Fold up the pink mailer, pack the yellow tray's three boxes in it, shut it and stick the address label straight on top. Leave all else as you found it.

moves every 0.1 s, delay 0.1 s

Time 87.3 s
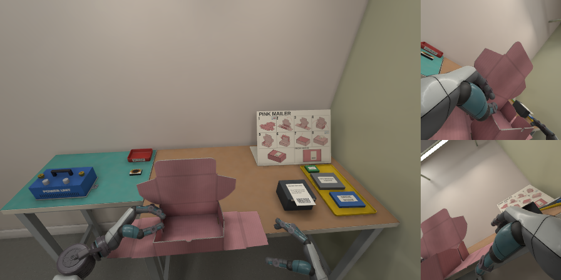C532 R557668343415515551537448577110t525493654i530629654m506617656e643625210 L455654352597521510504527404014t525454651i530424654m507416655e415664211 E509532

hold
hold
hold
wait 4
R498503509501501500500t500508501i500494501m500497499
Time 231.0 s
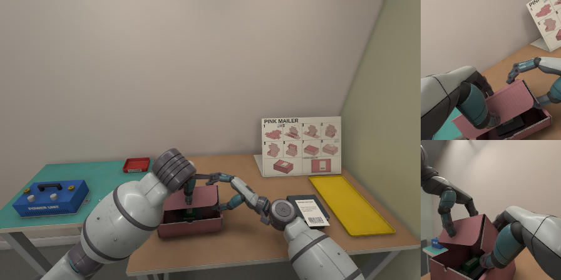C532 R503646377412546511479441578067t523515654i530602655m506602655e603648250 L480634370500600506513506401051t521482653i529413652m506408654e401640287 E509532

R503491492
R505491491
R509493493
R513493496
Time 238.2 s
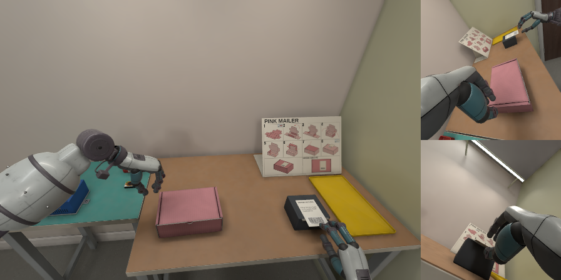C533 R596654342494529596498404529026t521535653i530581655m506582654e551667184 L445634373500600500412501453014t521464654i529430655m506430655e356607276 E509532

L500500500t500494500m500505500
L501500500500500501500
L500500500t500496500
Lt500495500
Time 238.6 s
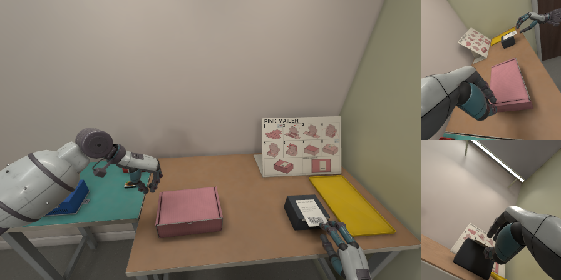C532 R596654342494529596498404529026t521535653i530581655m506582654e551667185 L444634373500600500411500454002t522457653i529436654m506435655e356607277 E509532

Lt500494500
R501499500 L500500499t500495500
Li500499501
Lt500495498i500503499m500502499
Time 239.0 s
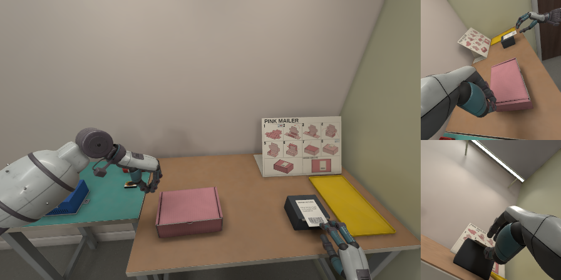C532 R596654342494529596498404529026t521535653i530581655m506582654e552667184 L444634373500600500411500453000t522452654i529435655m506436655e356607277 E509532

Lt501490496i500508497m500503498
Lt501485494i500511495m501505497
R500500504e507500500 Lt501493498i500506498m500501499
R500501511e516500503 Lt500499500i500502500m500499501
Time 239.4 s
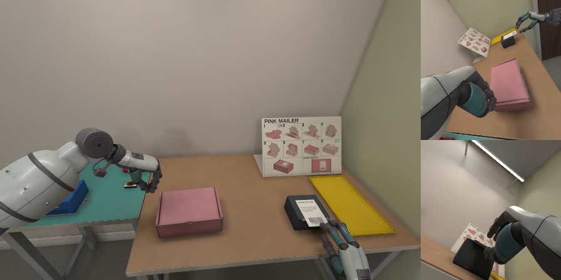C532 R596654343494529595498404529026t521535653i530581655m506582654e553667184 L444634373500600500411500453000t521449652i530436654m506438653e356607277 E509532

R500501516e516501507 Lt501500500i500501500
R499501516e509501510 Lt500499499
R499501513e504501510 Li500502499
R499500510e502501509
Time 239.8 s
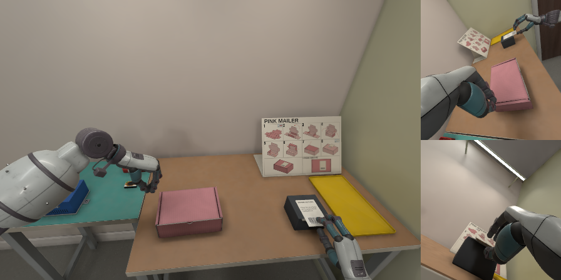C533 R596654349494529596498404529026t521535653i530581655m506582654e557667187 L444634373500600500411500453000t521451652i530436655m506437654e356607277 E509532

R500501508
R500501505 Lt501498500
R500500503
R500500501 Lt501497500i499502499
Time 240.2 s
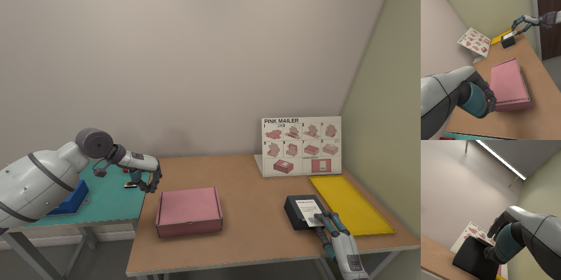C533 R596654352494529596498404529026t521535653i530581655m506582654e558667191 L444634373500600500411500453000t521451653i530436655m506437654e356607277 E509532

hold
Rt500501500i500498500m500498500
Rt500504500i500495500m500495500
hold
Rt500504500i500495500m500495500
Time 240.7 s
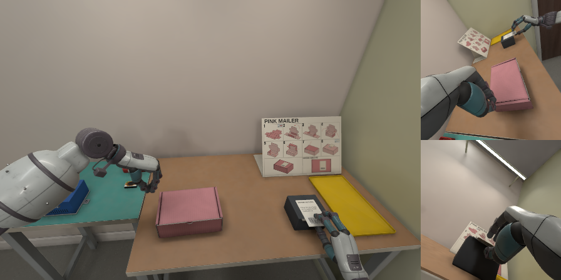C532 R596654352494529596498404529023t521536653i530579655m506579654e558667191 L444634373500600500411500453000t521450653i529435654m506437654e356607277 E509532

Rt500503500i500495500m500495500
Rt500503500i500495500m500495500 Li500502499
Rt500503500i500495500m500495500
Rt500503500i500495500m500495500
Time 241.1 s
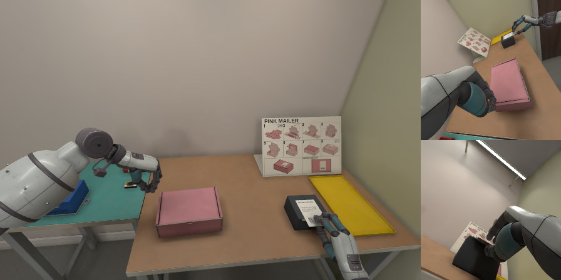C532 R596654352494529596498404529012t521541653i530573655m506573655e558667191 L444634373500600500411500453000t521450653i529435654m506437654e356607277 E509532

Rt500503501i500494500m500495500
Rt500503501i500494500m500495500
Rt500504500m500496500
Rt500506500
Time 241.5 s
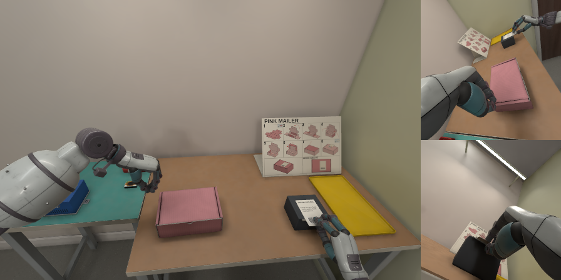C532 R596654352494529596498404529002t522544654i530566655m506567655e558667191 L444634373500600500411500453000t521450653i529435654m506437654e356607277 E509532

Rt500503499i500498499m500500499
Rt500504498i500496498m500499499
Rm500498499
Ri500496499
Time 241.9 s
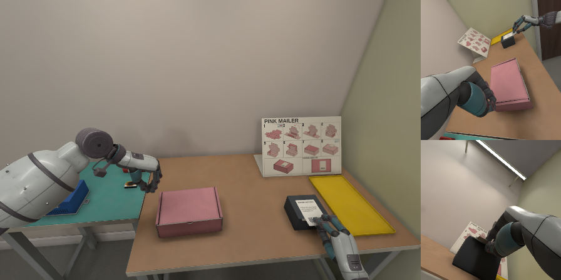C532 R596654352494529596498404529000t521546653i530565655m506566654e558667191 L444634373500600500411500453000t521450653i529435654m506437654e356607277 E509532

hold
hold
R500498499
R500496499
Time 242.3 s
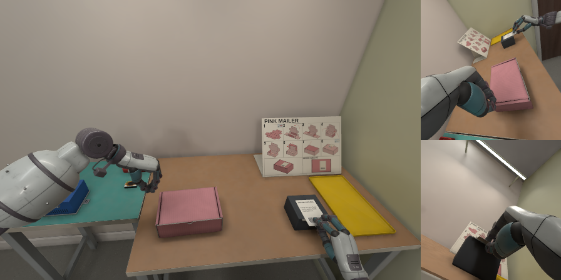C532 R596654352494529596498404529000t521546653i530564655m506565654e558667191 L444634373500600500411500453000t521450653i529435654m506437654e356607277 E509532

R500494499
R500491499
R500485499 Lt500498499
R500480499
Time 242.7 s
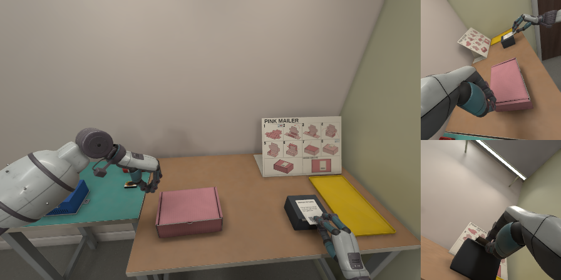C533 R596652352494529596498404529000t521546653i530564655m506565654e559667190 L444634373500600500411500453000t521450653i529435654m506437654e356607277 E509532

R500475500e520497493
R499471500e524496493
R499473500e523496494
R498478499
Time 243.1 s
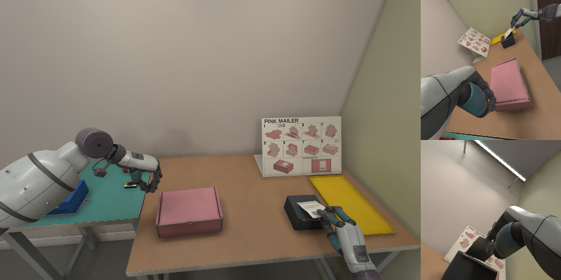C533 R596641352494529595498404529000t521546653i530563655m506565654e567666188 L444634373500600500411500453000t521450653i529435654m506437654e356607277 E509532

R493483497500500500500
R487485495 Lt501498500i500503500
R482488493499500500500
R478491492 Li500503499
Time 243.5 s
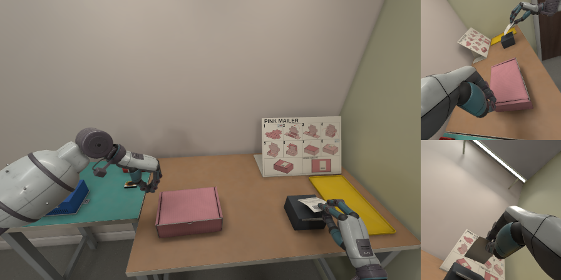C533 R593633351494530595498405530000t521546653i530563655m506565654e574664184 L444634373500600500411500453000t521450653i530435655m506437654e356607277 E509532

R473494493499499500500
R469495497
R462497503499499500500e509497497
R454498508498499500500e514498504
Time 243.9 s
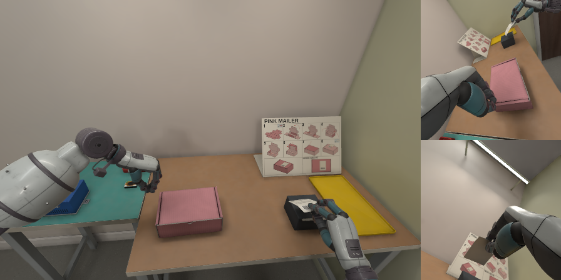C532 R582630348494532595498405532000t521546653i530563655m506565654e576663180 L444634373500600500411500453000t521451653i530436655m506437654e356607277 E509532

R450498512e513499511
R449498513499499500500e512501517
R449497515499499500500e511501522
R449499515498499500500e507502526
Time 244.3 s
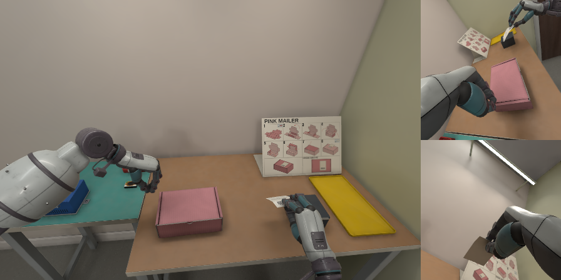C532 R557629354493534594498406534000t521546653i530563655m506565654e582663187 L444633373500600500411500453000t521451653i530436655m506437654e356607277 E509532

R449499515498499499500e502503528
R449501514498499499500
R450500512498499500500
R451499509e486505523
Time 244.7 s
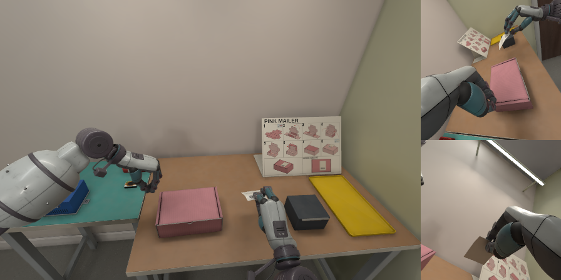C532 R538629360493536593497407536000t521546653i530563655m506565654e580664196 L444634373500600500411500453000t521451653i530436655m506437654e356607277 E509532

R453500506499498500500e478506518
R456501505
R458502504499499500500e489503519
R459501503e503499525
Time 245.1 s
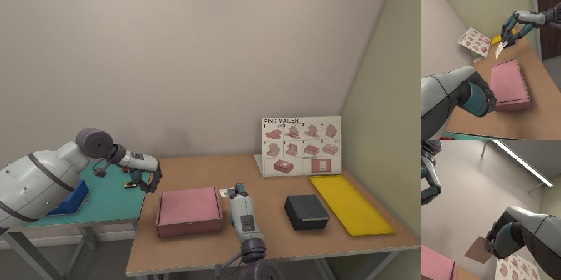C532 R515629363492538592497407537000t521546653i530563655m506565654e570667206 L444634373500600500411500453000t521451653i530436655m506437654e356607277 E509532

R462503503498499500500e509497528
R463503502e506497528
R464505501e500498524
R464505500499499500500e501498525
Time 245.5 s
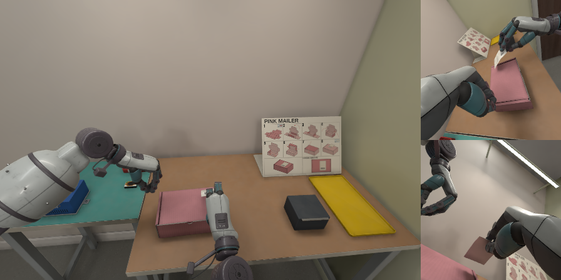C533 R499630364492539592496408539000t521546653i530563655m506565654e572666215 L444634373500600500411500453000t521451653i530436655m506437654e356607277 E509532

R466505499e505495529
R471505498e501496523
R483503499499500500500e497499511 L500500500
hold
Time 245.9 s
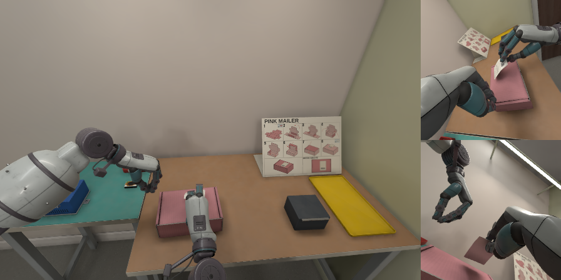C533 R485632364491540591496408539000t521546653i530563655m506565654e572665226 L444634373500600500411500453000t521451653i530436655m506437654e356607277 E509532

R499500499
hold
L502500501
R500503502500500502500 L512501504500502500500
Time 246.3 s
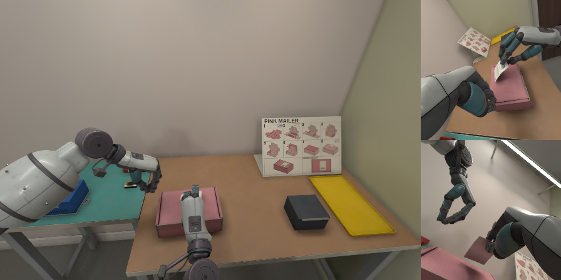C532 R483632363491540591496409540000t521546653i530563655m506565654e571665227 L444634373500600500411500453000t521451653i530436655m506437654e356607277 E509532

R499506503499500504500 L522501506500503500500
R499508503499500504500 L526502507500504500500
R500508502499500504500 L525502507500504500500
R500509500498500503500 L524504506500504500500
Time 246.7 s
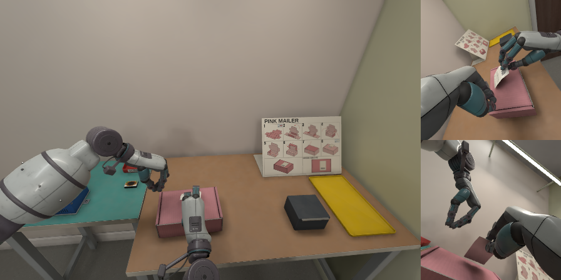C533 R483634364490541591500409541000t521546653i530563655m506565654e570665226 L452634375500600500410500457000t521451653i530436655m506437654e361610282 E509532

R500508498497500501500 L523505504500504500500
R500509497497500500500 L522505504500504500500
R500510497496499500500 L522506503500504500500
R500510497495499499500 L521506503501504500500
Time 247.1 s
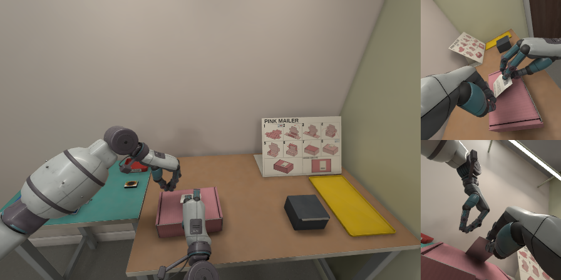C532 R483638364489544589502410544000t521546653i530563655m506565654e569666224 L462636377500600499407499463000t521451653i530436655m506437654e369613289 E509532

R501508498493500499500 L519507502500504500500
R501507498492500499500 L518507501500504500500
R500507499491499499500 L517507500500503500500
R500506499490499499500 L517509499
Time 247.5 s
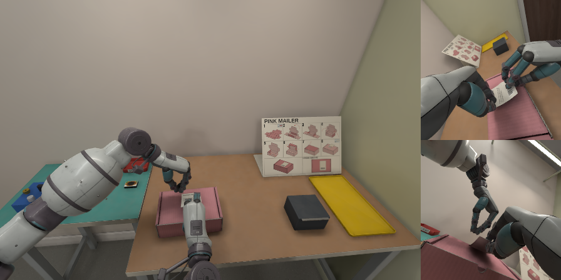C532 R483642363489552585501415553000t521546653i530563655m506565654e570666224 L471639378499600500405499469000t521451653i530436655m506437654e375616293 E509532

R500504500490499499500 L517510498
R500504500489499499500 L516511497
R501504500490499499500 L514513497
R500502501492500499500 L509513497
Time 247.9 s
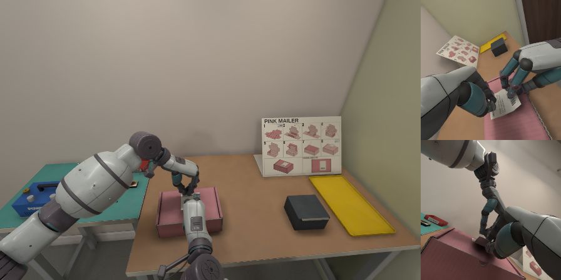C532 R483645362488564576499424565000t521546653i530563655m506565654e572665229 L478643378499600499405499470000t521451653i530436655m506437654e380619295 E509532

R500501500494500500500 L506512498
R500500500 L504510498t501498499
L502509499
L501506500
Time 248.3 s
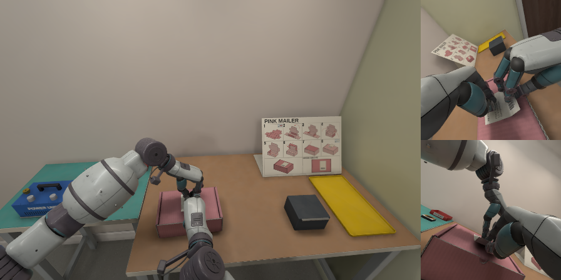C533 R483646362488571570499430571000t521546653i530563655m506565654e573664232 L481649376499600499405499470000t521451653i530436655m506437654e382622293 E509532

L500503500
hold
Lt501495499i500504499
Lt502489496i500507497m500503498
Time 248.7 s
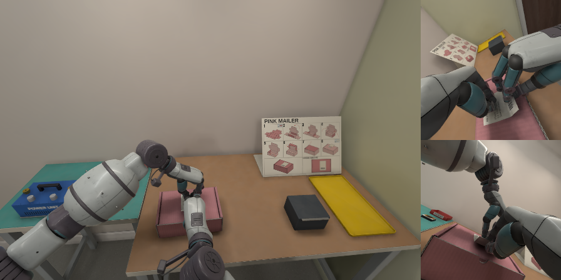C532 R483646362488571570499430571000t521546653i530563655m506565654e573664232 L482650377500600499405499470000t521451653i530436654m506437654e382622293 E509532

L499503500t502484495i499510496m500504498
L499505500i499510496
L499506500
Lt503486495
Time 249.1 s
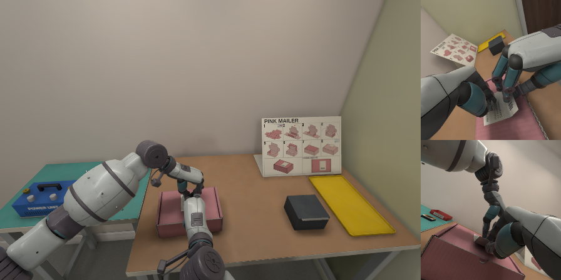C532 R483647362488571570499430571000t521546653i530563655m506565654e573664232 L482650377500600499405500470000t520449652i529437654m506439653e382622293 E509532

L499507500
hold
hold
hold
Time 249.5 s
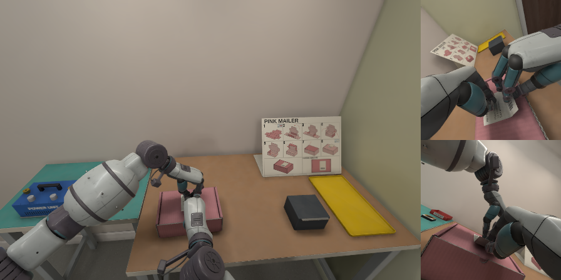C532 R483647362488571570499430571000t521546653i530563655m506565654e573664232 L482650377500600499405500470000t520448652i530437654m506439653e382622293 E509532

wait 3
R500498500t501502500i500499500
R500497500t500501500i500499500m500499500
R500497500t500499500i500501500m500501500
R500497500
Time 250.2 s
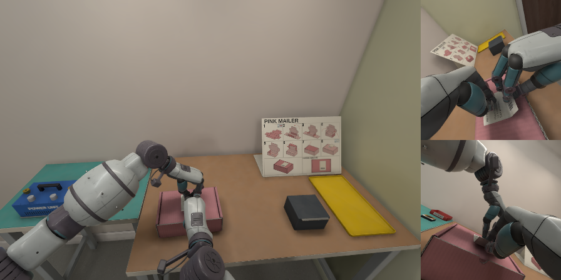C532 R483646362488571570499430571000t521545653i530563655m506565654e573664232 L482650377500600499405500470000t520449652i530437654m506439653e382622293 E509532

Rt500500499i500502500m500502500
R500498499t500500499i500502500m500502500
R500499498t500497499i500506500m500506500
R500499496t500495499i500510500m500509500
